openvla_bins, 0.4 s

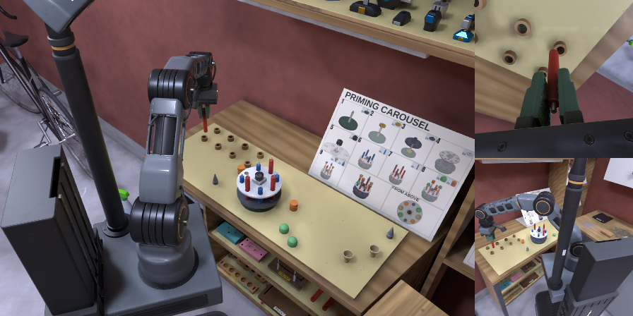R -114 -156 1416, 1 77 64, -100 -1 3, 13. Base. Camera 922, -2 -77 -64

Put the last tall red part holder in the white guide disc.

160 150 71 128 128 128 0 128 128 128
